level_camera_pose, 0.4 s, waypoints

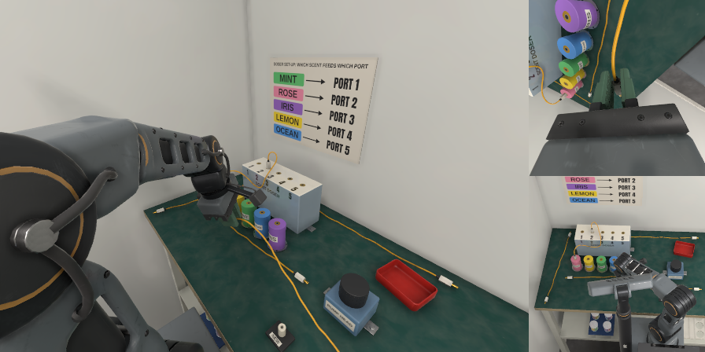R -88 352 455, 20 95 22, -23 27 -94, 15. Base. Camera 530, -1 47 88, 100 2 0
R478588364520595522477527406015 B500500500

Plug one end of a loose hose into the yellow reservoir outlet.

R460569370529583547516544412000
